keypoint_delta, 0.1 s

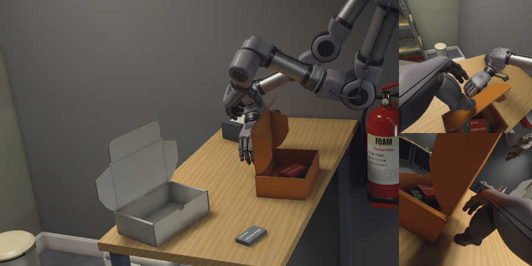R 122 769 1818, 5 92 -40, -28 -37 -89, 61, tips 15 9 125, 24 85 126, 5 85 125, -14 85 122, -36 85 109. L 98 545 1724, 49 76 43, 80 -20 -56, 50, tips 15 -14 125, 23 -79 126, 5 -79 125, -14 -79 122, -35 -80 109. Base. Camera 1665, -4 34 94, 99 11 0

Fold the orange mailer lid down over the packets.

R495502468499500501499500501t500500500i500500500m500500500r500500500l500500500 L500500500504499497496501503t500500500i500500500m500500500r500500500l500500500 B500500500
